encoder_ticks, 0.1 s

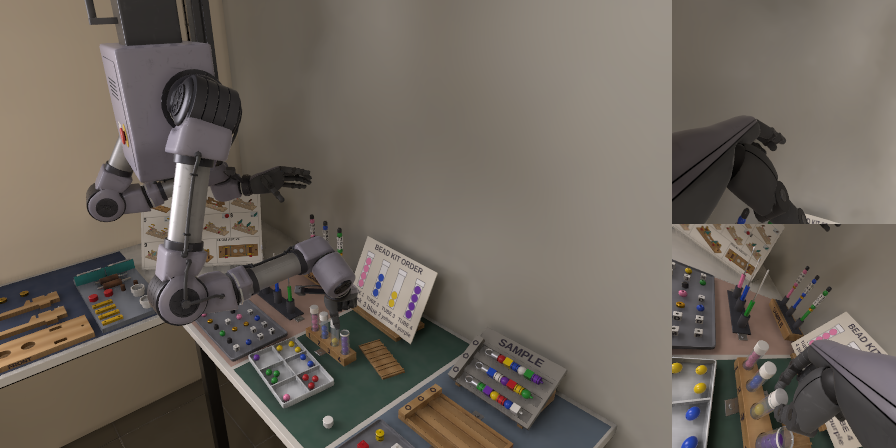R joints -26 10 120 39 -70 -54, 287 -222 855, 1 0 -100, 58 82 1, 4, tips 10 33 123, 22 60 125, 5 45 63, -12 43 55, -28 40 51. L joints -37 6 140 78 -29 -4, 344 107 1104, 40 -89 -22, -88 -30 -37, 96, tips 15 12 123, 26 -105 124, 5 -106 125, -16 -106 121, -40 -102 103. Torso joints 586. Base. Camera -181 -1091 1560, 44 80 -41, 87 -49 -3
1757,2166,3409,2490,1255,1430,4,10,33,123,22,60,125,5,45,63,-12,43,55,-28,40,51,1624,2115,3637,2930,1722,1999,96,15,12,123,26,-105,124,5,-106,125,-16,-106,121,-40,-102,103,586,0,0,2048

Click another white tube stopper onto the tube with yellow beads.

1755,2159,3385,2488,1267,1414,0,18,67,107,19,25,105,5,44,64,-12,43,56,-27,40,51,1622,2117,3640,2927,1723,2004,96,15,12,123,26,-105,124,5,-106,125,-16,-106,121,-40,-102,103,585,0,0,2048
